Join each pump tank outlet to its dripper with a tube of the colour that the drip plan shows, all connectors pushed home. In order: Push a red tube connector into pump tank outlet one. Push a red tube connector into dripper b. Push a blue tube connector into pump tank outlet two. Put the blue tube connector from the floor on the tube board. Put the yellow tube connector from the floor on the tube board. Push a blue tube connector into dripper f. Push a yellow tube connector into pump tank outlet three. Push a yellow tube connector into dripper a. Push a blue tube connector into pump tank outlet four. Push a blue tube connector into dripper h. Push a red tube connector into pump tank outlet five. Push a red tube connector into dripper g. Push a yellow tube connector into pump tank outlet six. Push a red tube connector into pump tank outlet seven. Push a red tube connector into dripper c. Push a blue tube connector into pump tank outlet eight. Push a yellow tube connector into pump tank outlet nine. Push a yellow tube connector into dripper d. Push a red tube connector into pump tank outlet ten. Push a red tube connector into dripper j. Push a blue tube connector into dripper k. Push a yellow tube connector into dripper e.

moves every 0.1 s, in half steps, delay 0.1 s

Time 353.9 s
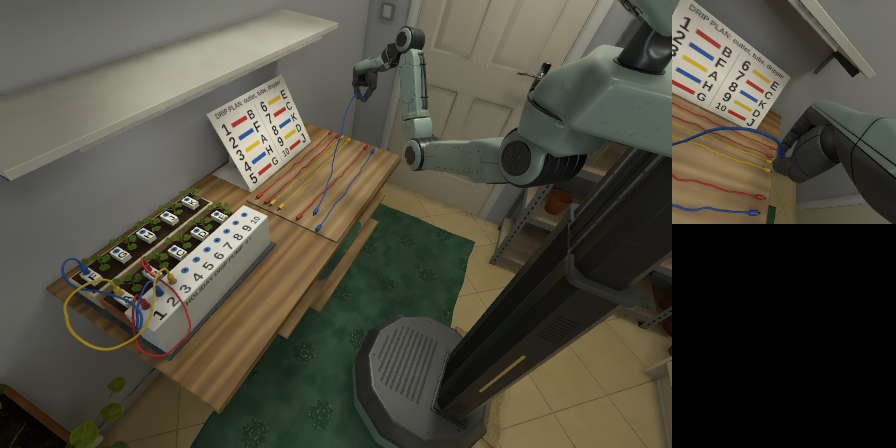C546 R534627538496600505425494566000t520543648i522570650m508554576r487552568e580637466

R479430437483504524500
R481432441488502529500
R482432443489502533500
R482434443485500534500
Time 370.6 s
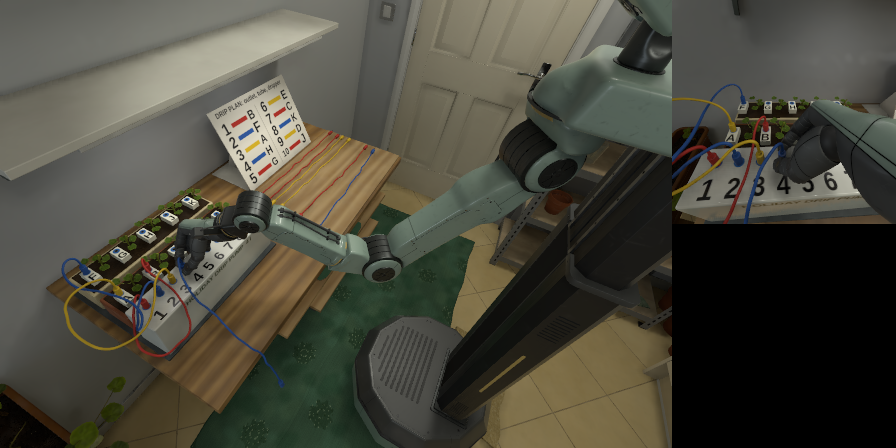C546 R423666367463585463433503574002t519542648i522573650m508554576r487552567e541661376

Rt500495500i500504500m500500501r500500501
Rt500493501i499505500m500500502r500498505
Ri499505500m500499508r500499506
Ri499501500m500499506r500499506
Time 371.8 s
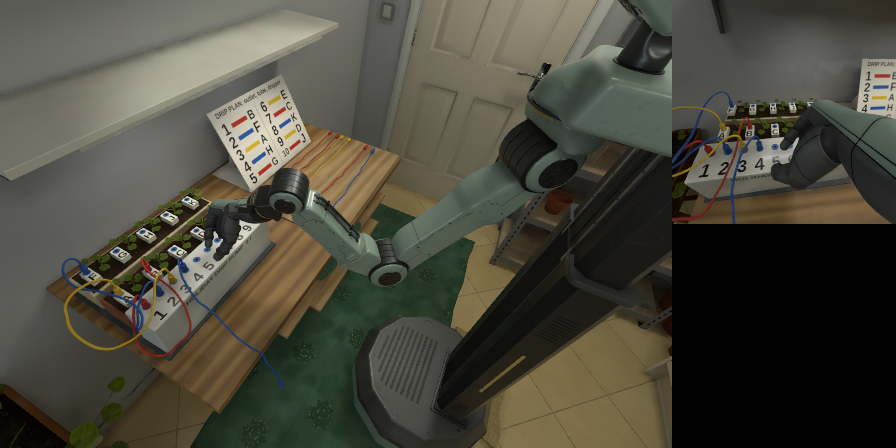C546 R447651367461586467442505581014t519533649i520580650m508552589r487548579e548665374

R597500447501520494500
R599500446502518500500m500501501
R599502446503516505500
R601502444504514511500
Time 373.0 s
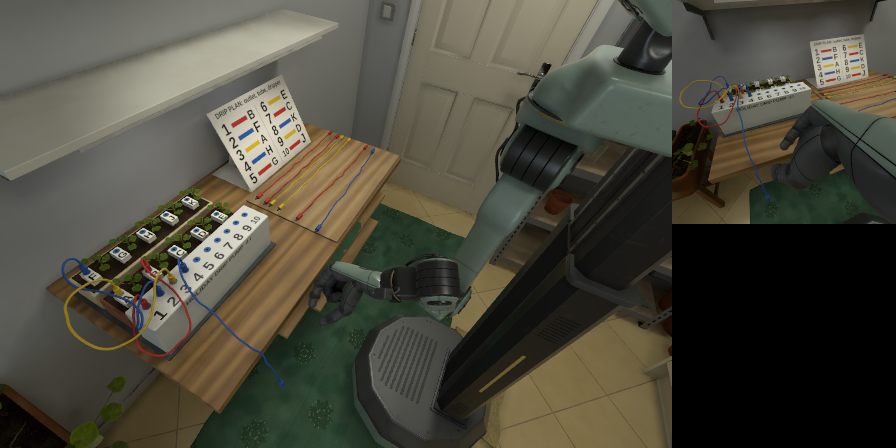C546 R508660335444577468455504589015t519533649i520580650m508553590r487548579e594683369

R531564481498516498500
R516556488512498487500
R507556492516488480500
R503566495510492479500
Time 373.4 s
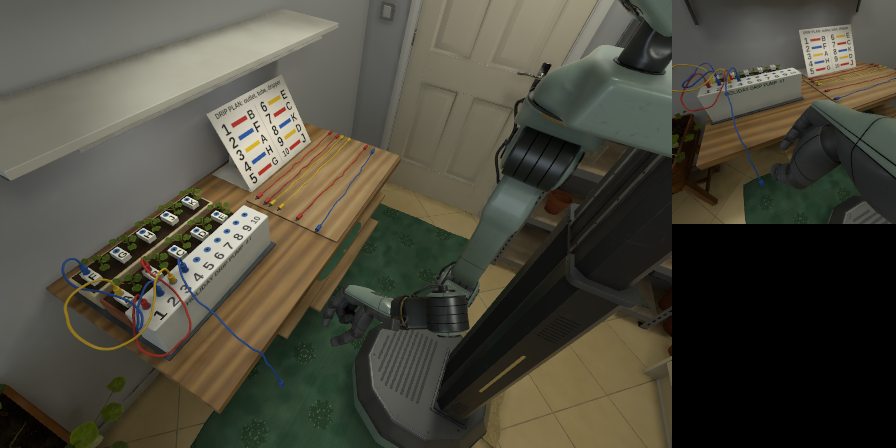C546 R513674332449582474458503591015t519533649i520580650m508553590r487548579e599684373

R502566500497504484500
R502552502485518495500
R502550500483524497500
R502566498490522492500
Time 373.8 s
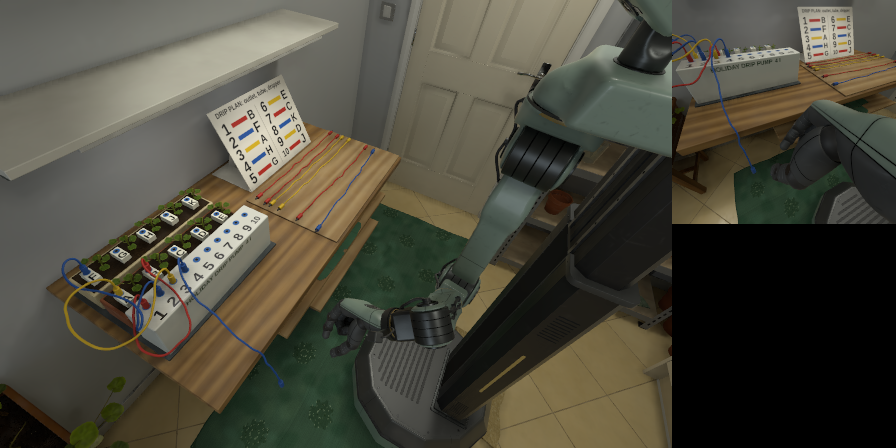C546 R513687332451583473468512594015t519533649i520580650m508553590r487548579e600684376

R500586498497518486500
R498598498504516481500
R496604499508516478500
R498604498510514479500
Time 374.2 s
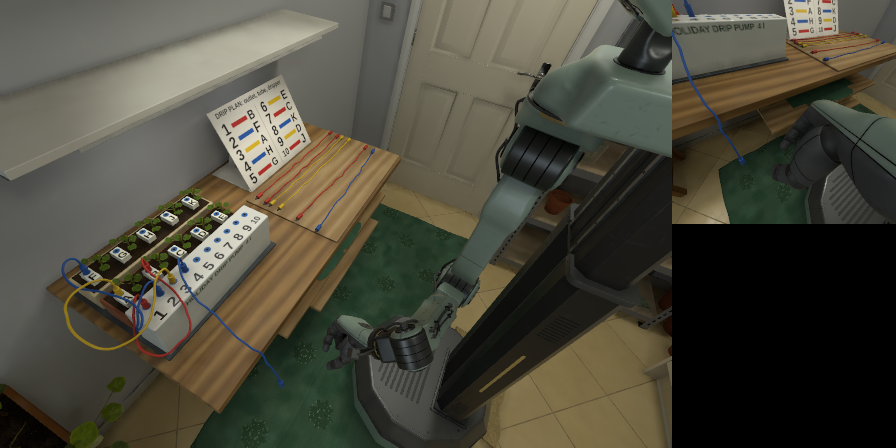C546 R513709332459589480483514598015t519533649i520580650m508553590r487548579e599684374

R500604498507512484500
R500604498504506491500
R500580500
R500536500
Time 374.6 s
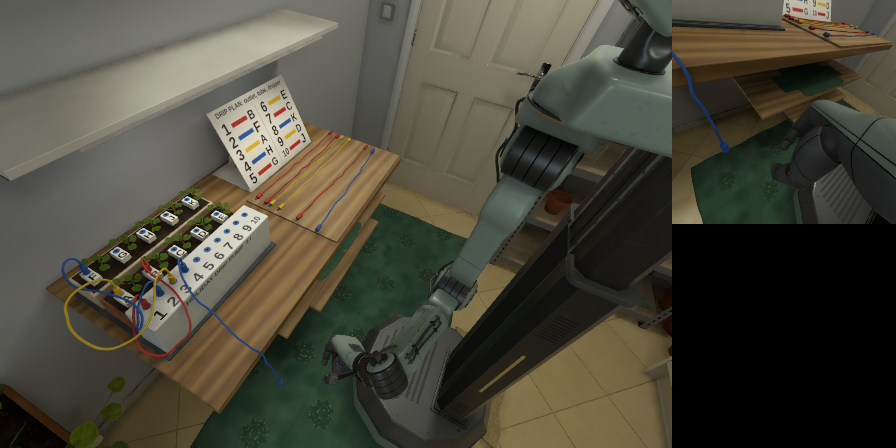C546 R513731332465593486489510599015t519533649i520580650m508553590r487548579e597684373

R500506500
hold
hold
R468510494502500502500
R434522489505500503500
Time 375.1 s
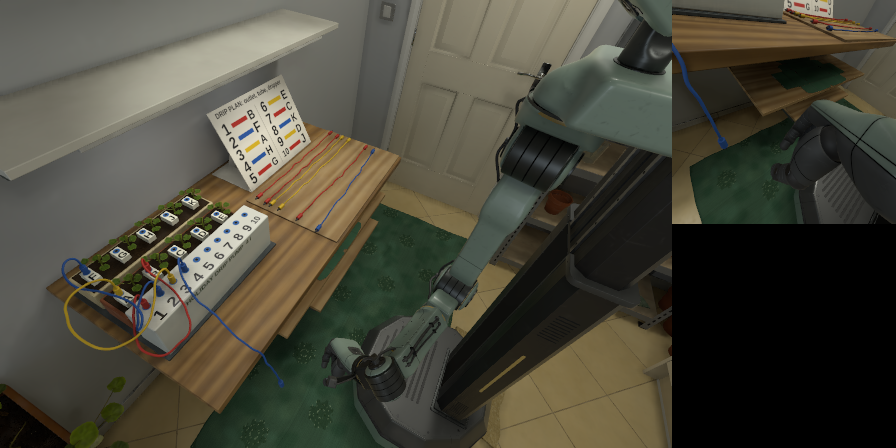C546 R512732331465593486489511599015t519533649i520580650m508553590r487548579e596683372

R423526486505500505500
R425526485505500505500
R426524487505500505500
R430520490505498505500
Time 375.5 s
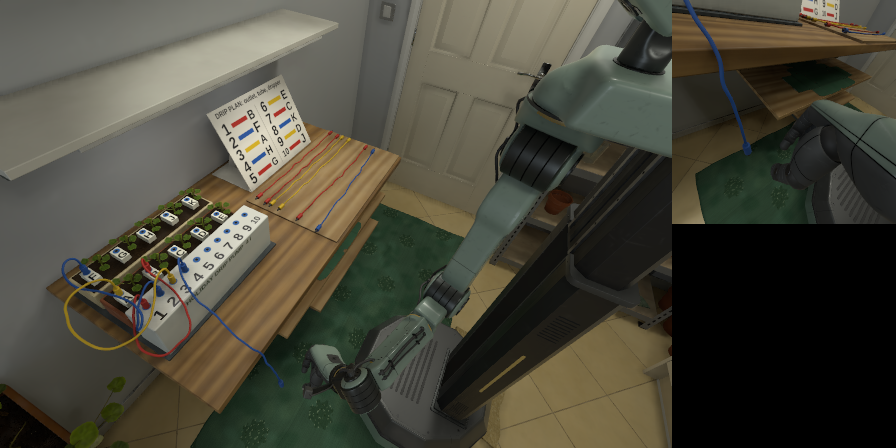C546 R495738329462592490489506599015t519533649i520580650m508553590r487548579e585680363

R458512493
hold
R500500500
hold
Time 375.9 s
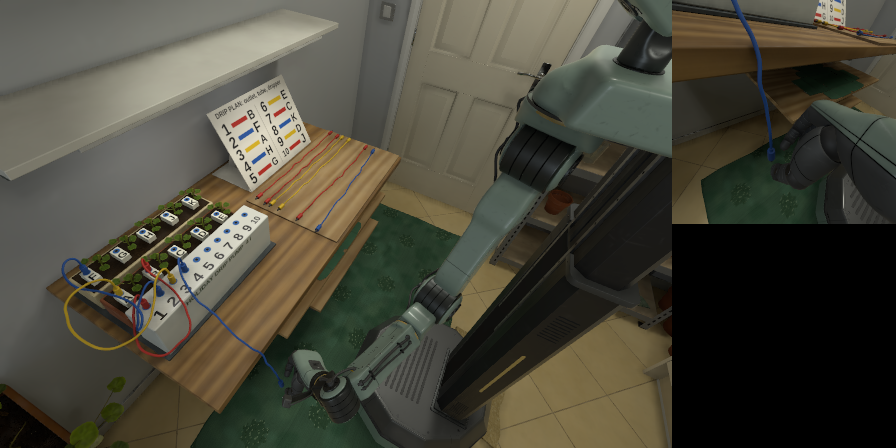C546 R488740328461592491488504599015t519533649i520580650m508553590r487548579e581679360

R498500500t500502500i500498500
R490502500t501503499i501496499m500500499
R483506497t501507499i501492498m500500496r500501497
R479506498502500498500t501500500i500499500m499500500r500500501
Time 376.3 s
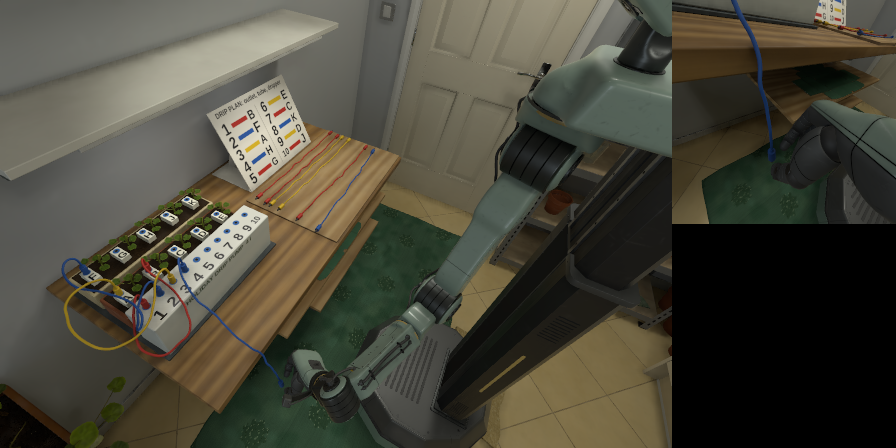C546 R486741328461592491488504599011t519535648i521577650m508553589r487548579e579678359

R479504498t500502500i500498500m499500500r500500499
R487502499t500497501i500504501m500500502r500500502
Rr500500501
R500500502
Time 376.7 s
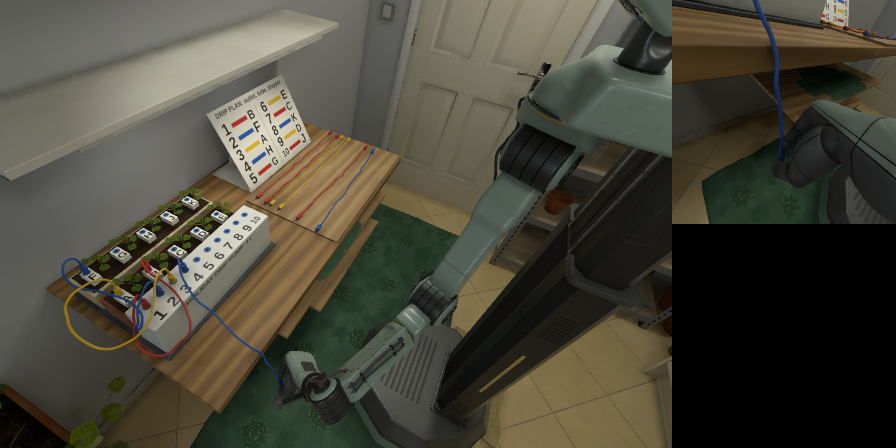C546 R483742327462592492488504599010t520536648i521576650m508553589r487549579e577677357

Rt500502500i500499500
Rt500506500i500495500
hold
Rt500505500i500495500
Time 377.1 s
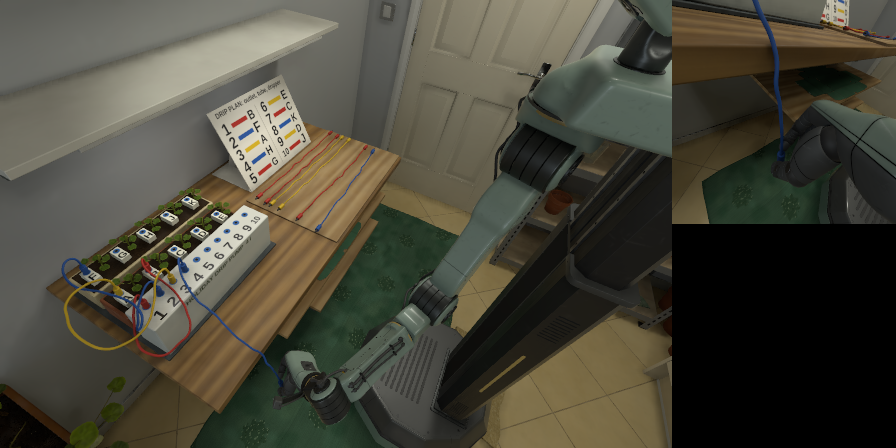C546 R483742327462592492488504599006t520538649i521575650m508553589r487548580e577677357

Rt500504500i501495500
Rt500504500i501495500
Rt500502499i500498499
Rt500506498i500495498m500500498r500500498
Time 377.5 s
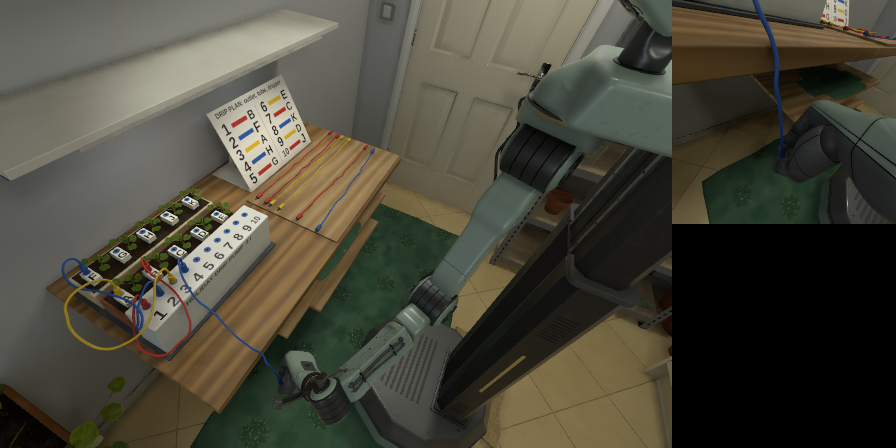C546 R483742327462592492488504599001t520541649i522571651m508553589r487548580e577677357

Rt501508497i501493497m500500496r500500496
Rt501507498
Rt501507498i501493498m500500496r500500496
Rm500500496r500500497
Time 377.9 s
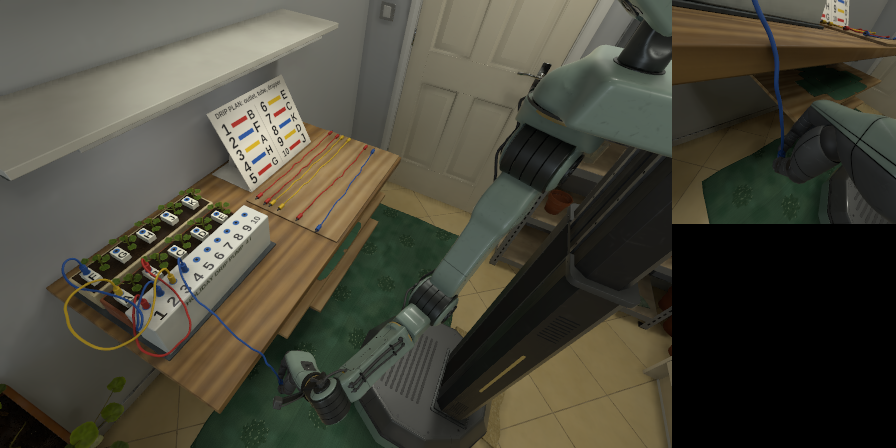C546 R483742327462592492488504599000t520542648i522571650m508553586r487548576e577677357

Rm500500496r500500497
R500492500t501509498i501491498m500500496r500501497
R504456499500494502500t501513496i502487496m500500496r500501497
R505418497498488502500r500501497
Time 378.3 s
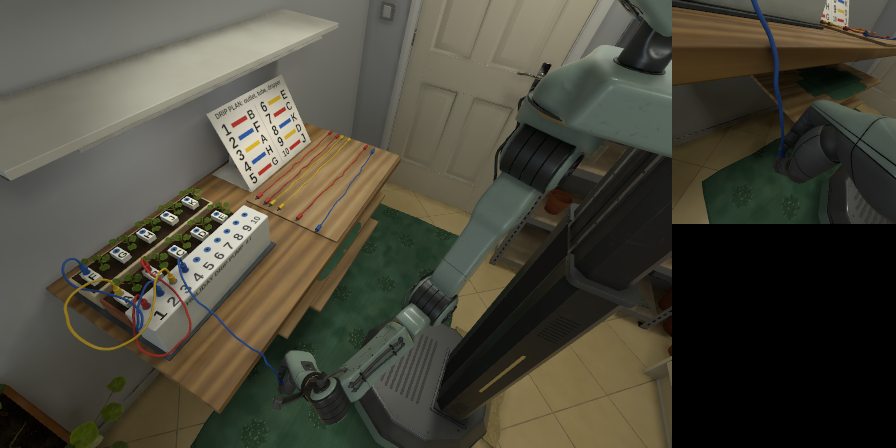C546 R483740327462592492487504599000t520542649i521570650m508553580r487549572e578677358

R508400498498486502500t501514495i502486495m500500497r500501497
R508398498501486504500t502514496m500501497
R506400499501486504500
R506400499501486504500r500502499
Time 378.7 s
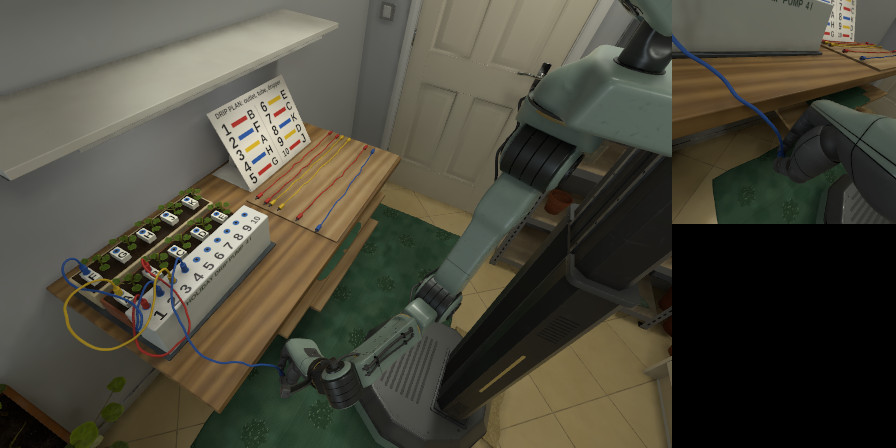C546 R485718327461591487476504597000t519543648i521570650m508554576r487550568e582679362

R506400499499486504500
R502400500499486504500
R496400503501488504500
R489400506500488502500
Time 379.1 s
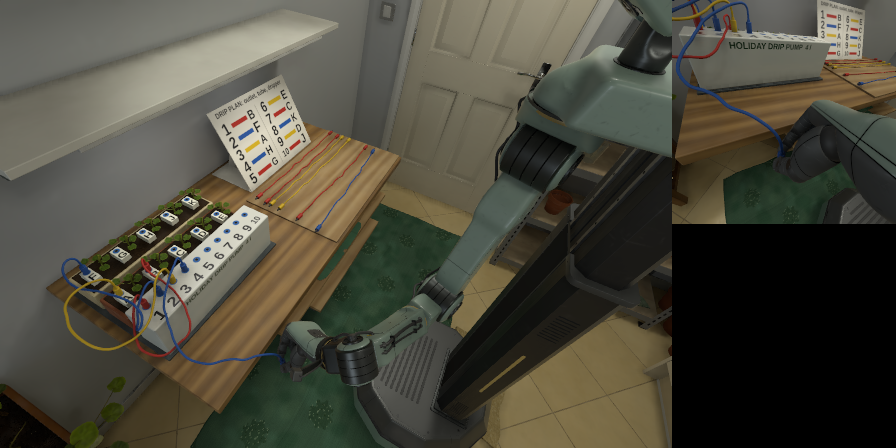C546 R485696326459590482466503594000t519543649i521570650m508554576r487552568e581679361

R482402510500488502500
R475404516501490504500
R471404518499490504500
R468406521498490502500
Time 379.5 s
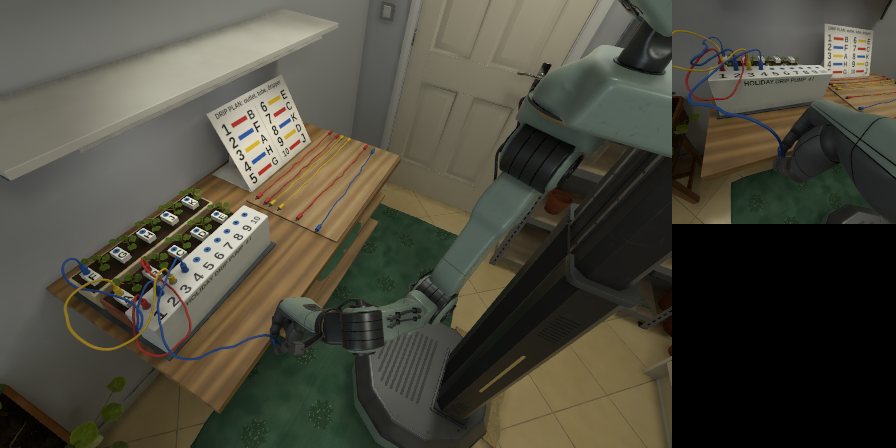C546 R481674329459589479458502591000t519543649i521570650m508554576r487552568e573675357

R466408522501490504500
R464408522502490508500
R466408522502490510500
R468408521502490510500
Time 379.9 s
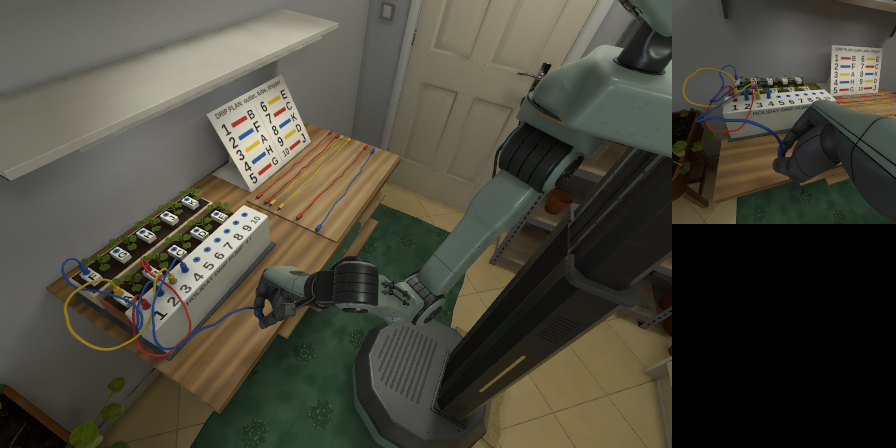C546 R473653334458587476450500587000t519543649i521570650m508554576r487552568e561669354

R466410522502490512500
R466410522502490512500
R468408521502492512500
R468408521502492512500
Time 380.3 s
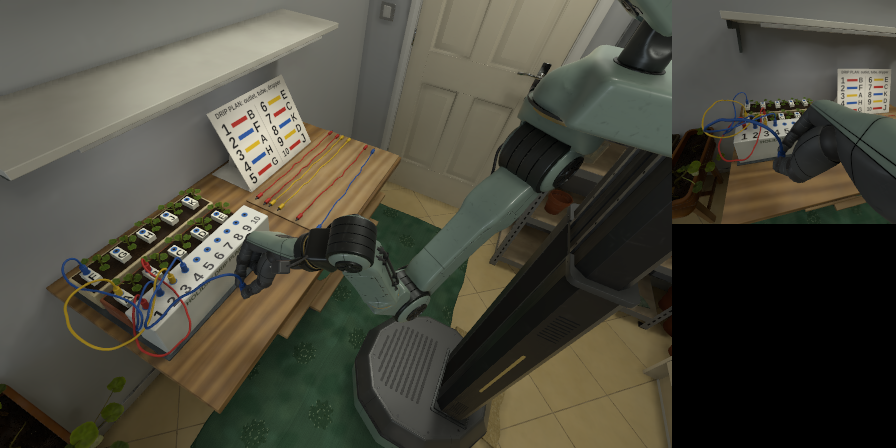C546 R465632338453584474444495583000t519543649i521570650m508554576r487552568e549661352

R468408521502492512500
R470416521504494511500
R480448512504496507500
hold
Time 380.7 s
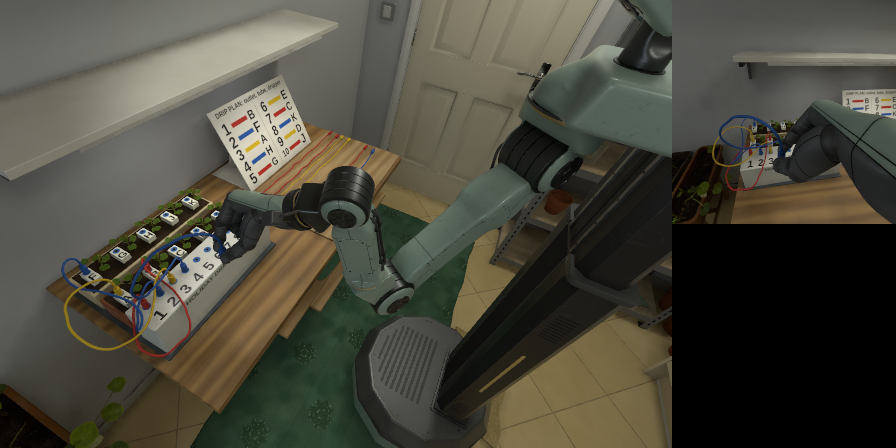C546 R458613343448581474440488579000t519543649i521570650m508554576r487552568e539652351

hold
Rt503514496
hold
B504500500
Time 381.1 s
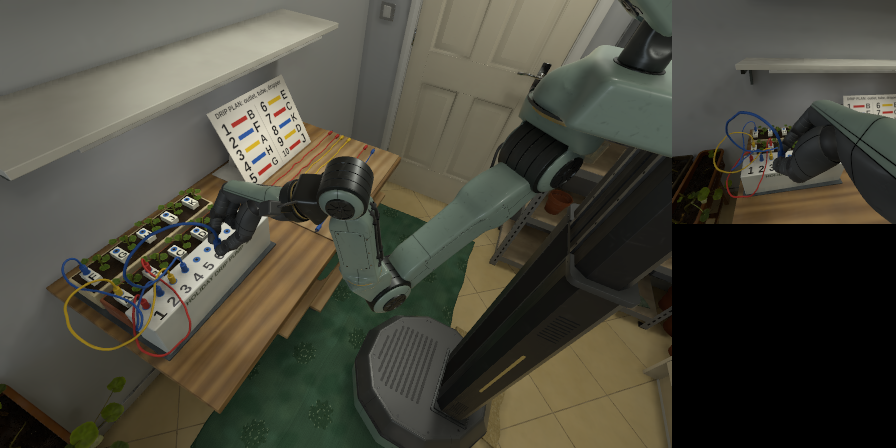C546 R458613343448581474440487579000t520543649i521570650m508554576r487552568e539652351

B514500500
B527500500
B539500500
B546500500
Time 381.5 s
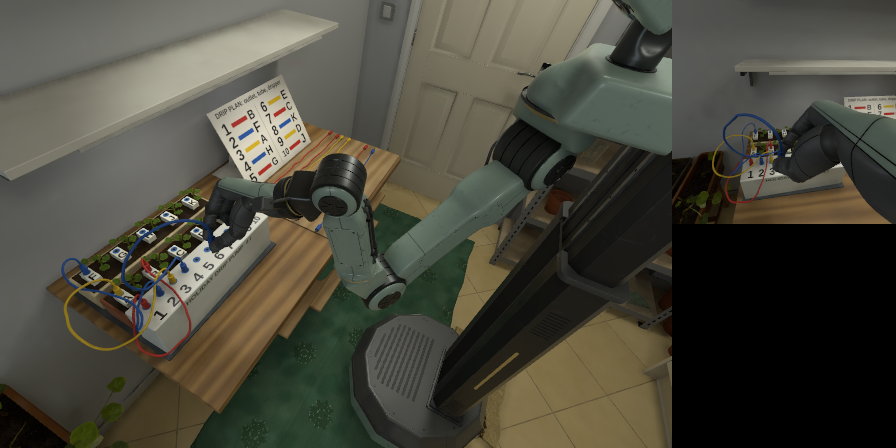C546 R452612346447581474440487579000t520543649i521570650m508554576r487552568e530652356

B547500500
B543500500
B535500500
B522500501
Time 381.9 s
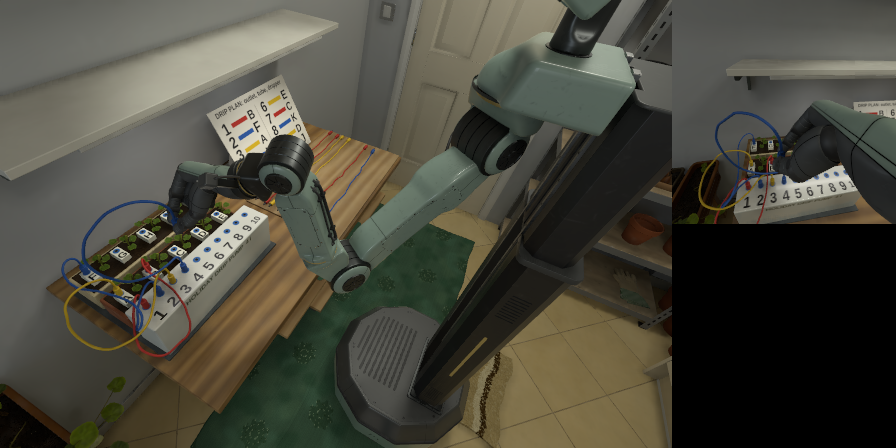C546 R433613356448581473440487579000t520543649i521570650m508554576r487552568e513652365

B509500500
hold
hold
hold
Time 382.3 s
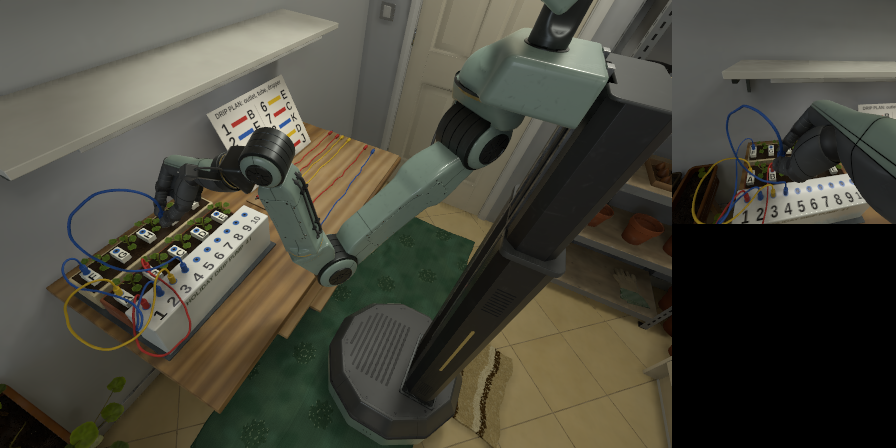C546 R430613358448581473440487579000t520543649i521570650m508554576r487552568e511652366

hold
hold
hold
hold
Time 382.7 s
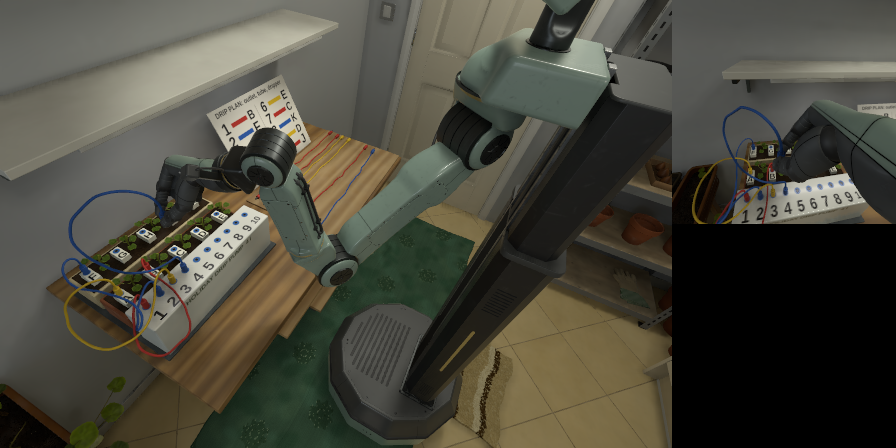C546 R430613358448581474440487579000t520543649i521570650m508554576r487552568e511652366

hold
hold
R490522512499486496500
R482544522500472492500
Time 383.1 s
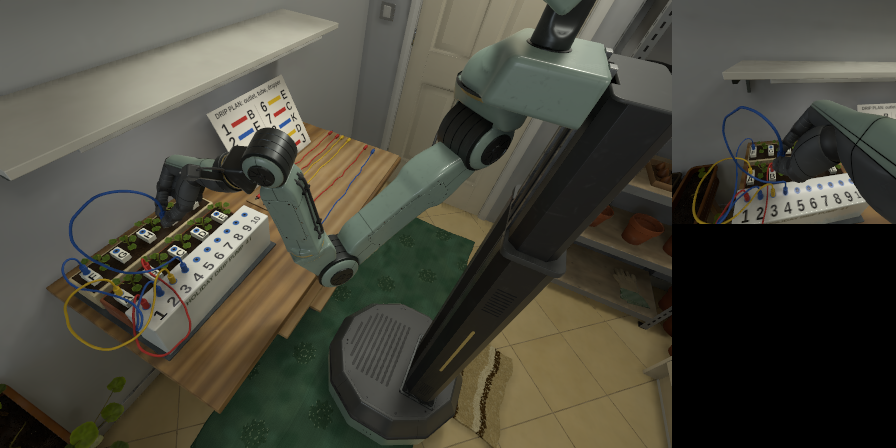C546 R430613358448581473439487578000t520543649i521570650m508554576r487552568e511653368

R478552529500466492500
R476552530498466492500
R477554527498466492500
R477552527500466492500
